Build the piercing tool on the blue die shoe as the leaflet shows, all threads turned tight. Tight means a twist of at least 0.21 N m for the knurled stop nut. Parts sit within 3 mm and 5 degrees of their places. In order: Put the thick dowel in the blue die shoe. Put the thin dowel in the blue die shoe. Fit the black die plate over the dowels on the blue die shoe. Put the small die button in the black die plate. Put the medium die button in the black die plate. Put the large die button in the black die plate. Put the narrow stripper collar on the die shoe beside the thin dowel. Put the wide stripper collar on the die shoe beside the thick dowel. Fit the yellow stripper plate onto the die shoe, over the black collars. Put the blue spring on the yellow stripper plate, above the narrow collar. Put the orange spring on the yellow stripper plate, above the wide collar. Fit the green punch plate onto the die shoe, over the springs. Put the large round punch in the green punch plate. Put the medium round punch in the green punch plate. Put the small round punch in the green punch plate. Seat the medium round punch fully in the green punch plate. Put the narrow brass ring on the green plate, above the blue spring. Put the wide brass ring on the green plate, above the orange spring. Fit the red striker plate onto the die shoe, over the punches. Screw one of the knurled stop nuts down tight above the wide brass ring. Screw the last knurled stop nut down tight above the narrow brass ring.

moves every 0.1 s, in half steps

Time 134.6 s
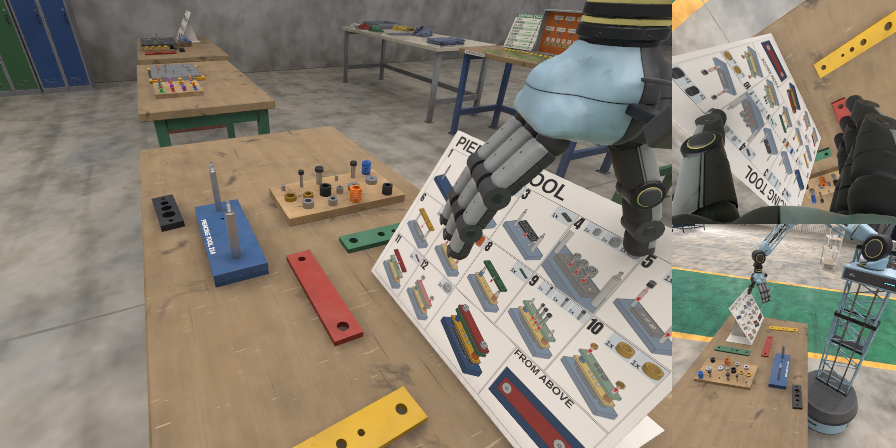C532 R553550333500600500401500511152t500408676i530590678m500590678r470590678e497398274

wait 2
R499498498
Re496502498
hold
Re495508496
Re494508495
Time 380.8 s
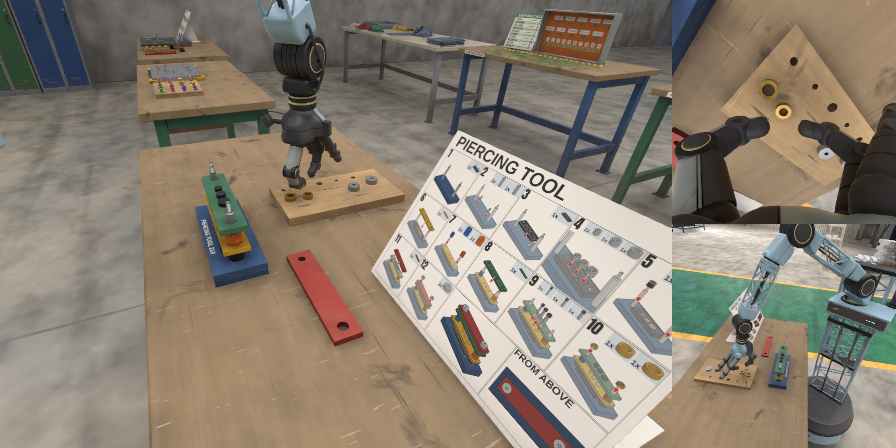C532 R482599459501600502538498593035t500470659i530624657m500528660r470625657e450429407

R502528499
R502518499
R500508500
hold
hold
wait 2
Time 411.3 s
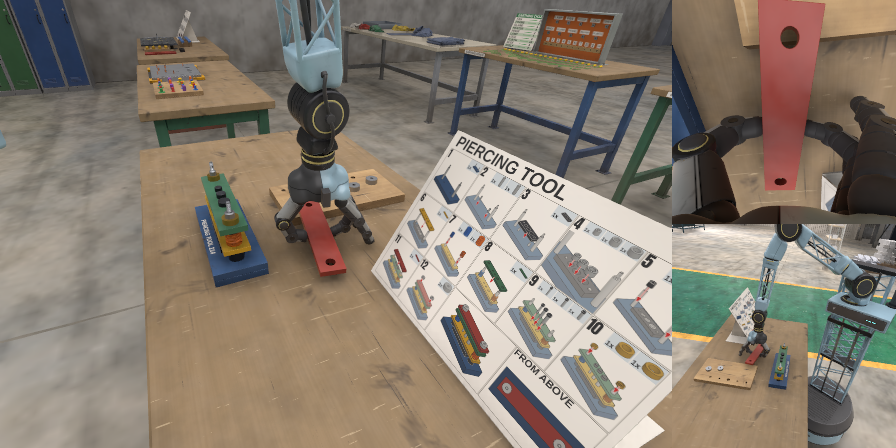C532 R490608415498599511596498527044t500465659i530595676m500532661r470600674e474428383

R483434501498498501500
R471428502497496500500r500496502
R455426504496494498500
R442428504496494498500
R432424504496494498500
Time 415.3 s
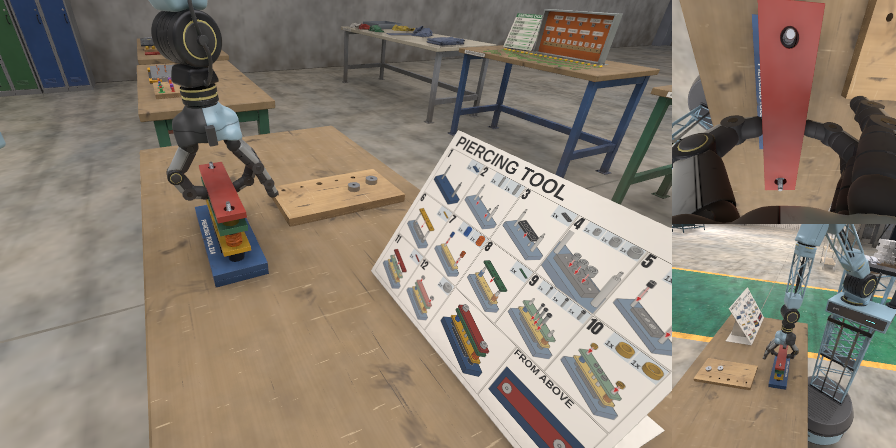C532 R442586418503600502591496541044t500465659i530595676m500532661r470595676e427402400

R500504500
R500502500
hold
hold
R500494500
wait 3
R499502498500496500500t500508497m500487495
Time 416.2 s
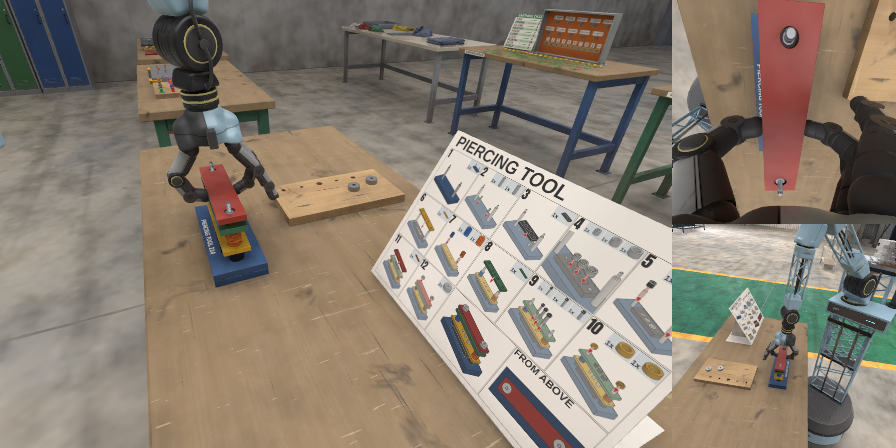C532 R442587418503600502591496541044t500465658i530595676m500532661r470595676e428403401

R499502498500494500500t500501499m500497499
R500500500500500500500t500500501m500500501
R500500500500504500500
R499498498t500500502m500501500
R500496497t500500502
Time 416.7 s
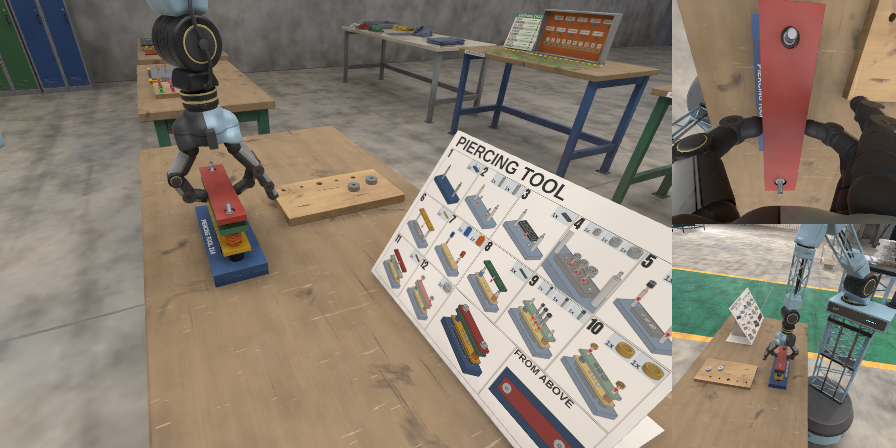C532 R442587418503600503591496542047t500463659i530595676m500534662r470595676e428403401

R502492499t500493509m500504501
R501488502t500494508m500504502
R501478502t500496505m500503502
R504468505t500498501i500514493m500503504r500514492
R518464514500496500500i500517491m500501503r500518489
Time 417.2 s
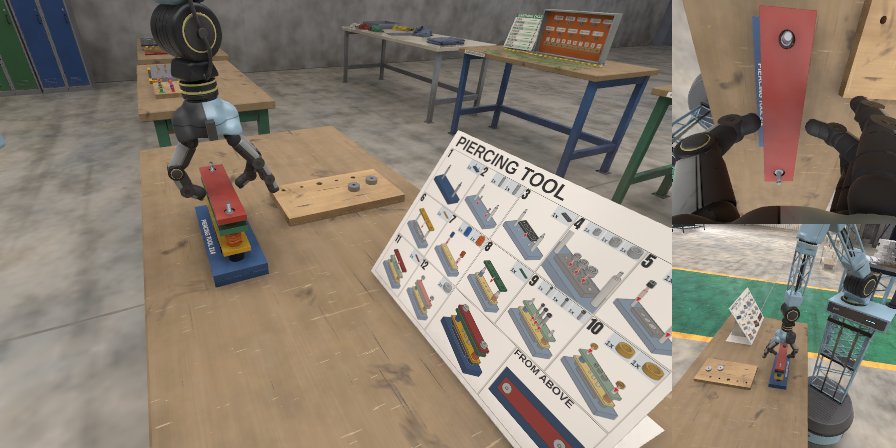C532 R443582418503600503591496542058t500457667i530597675m500538664r470597675e426400398

R538464529500492500500t500502496i500521488r500519488
R556474543498486501500t500503496i500517488r500517488
R570484555498482501500t500504496i500513490r500512491
R578494559500478500500r500508494
R583500562500476500500i500505496r500505496
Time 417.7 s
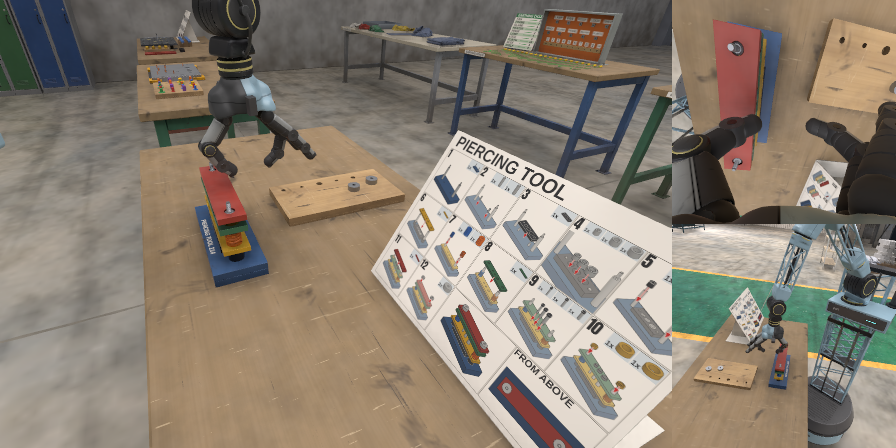C532 R458576430503600503584496555056t500460664i530622659m500539666r470622659e429399395

R582506563500474500500
R582510563500472500500
R583512562500472500500
R583514562502472499500
R582516563502470499500
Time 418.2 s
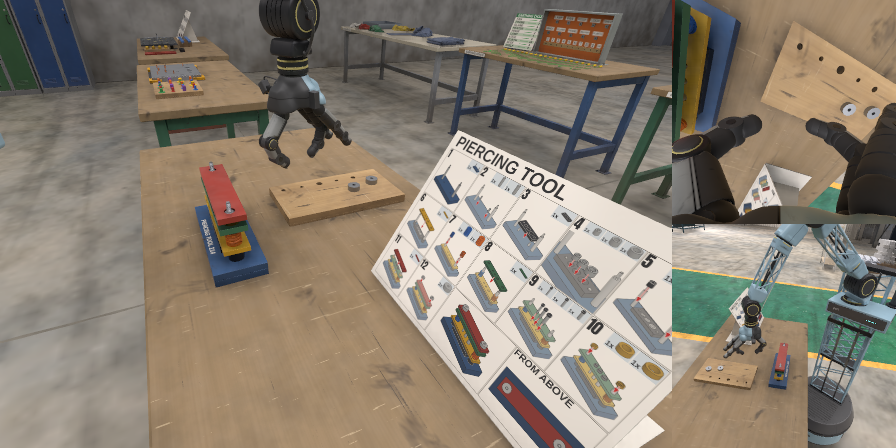C532 R481579448501600502567498575056t500459663i530625657m500539666r470624657e443411398

R582516563502470499500
R582518563502470499500
R580520562502472499500
R580524562502472499500
R578526561502474499500
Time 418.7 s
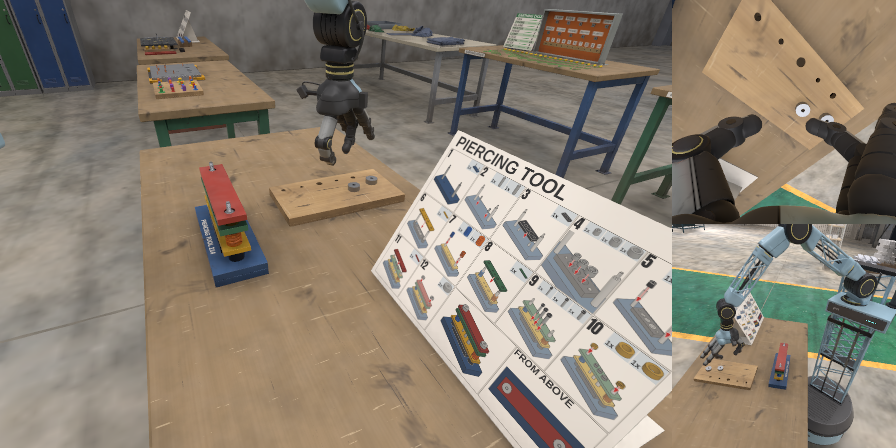C532 R503584465500600502543498590056t500459663i530625657m500539666r470624657e457429402

R576532560500476497500
R574536557500478497500
R561540549502482499500
R549544538502486499500
R531544524503492498500
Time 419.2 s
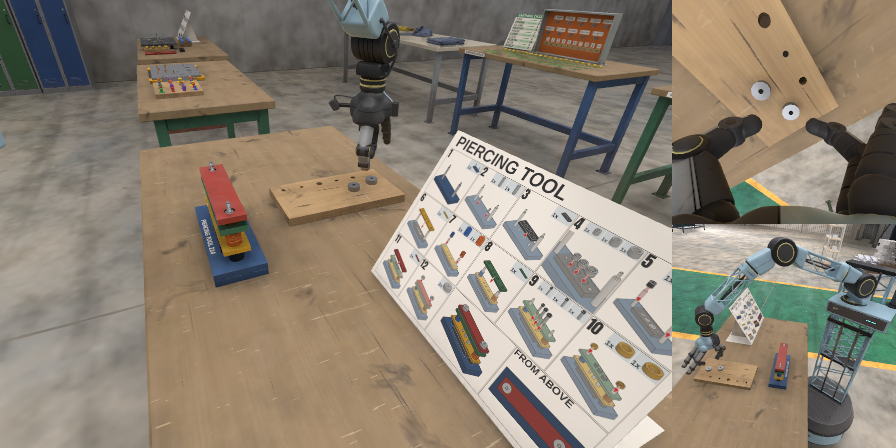C532 R522594479500600501524499597056t500459663i530625657m500539666r470624657e467453406

R517542515503496498500
R505530506
R500520503
hold
hold
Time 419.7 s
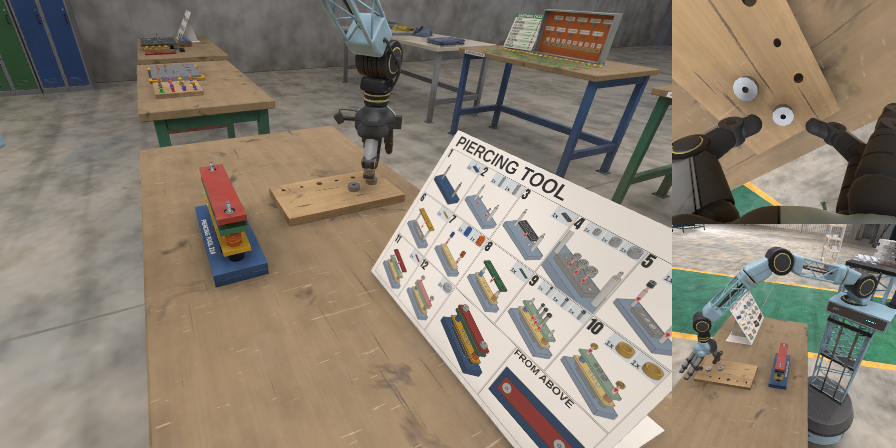C532 R524602481501600502523498597056t500459663i530625657m500539666r470624657e468461407

hold
hold
hold
R500510500t500503495m500496495
R500522500t500505494m500495494
